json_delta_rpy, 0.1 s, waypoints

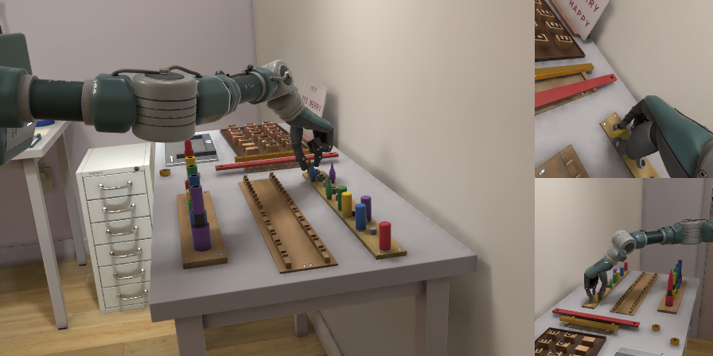R 656 181 842, 0 0 -100, 84 54 0, 9, tips 15 30 125, 15 64 126, 6 44 74, -10 41 66, -22 39 59. Base. Camera 526 -985 1177, 3 95 -30, 100 -5 -7

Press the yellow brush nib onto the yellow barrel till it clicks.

{"arm": {"position": {"x": 0.2, "y": 0.0, "z": 0.8}, "rotation": {"roll": 0.0, "pitch": -0.1, "yaw": 0.0}, "grip": 0.00, "thumb": {"thumb_x": 0.0, "thumb_y": 6.0, "thumb_z": 0.0}, "index": {"index_x": 0.6, "index_y": -7.0, "index_z": 0.1}, "middle": {"middle_x": -0.3, "middle_y": -0.7, "middle_z": -0.9}, "ring": {"ring_x": -0.1, "ring_y": 0.2, "ring_z": -0.1}, "little": {"little_x": 0.2, "little_y": -0.2, "little_z": -0.5}}, "base": {"forward": 0.2, "left": 0.5, "turn_left": 0.0}}
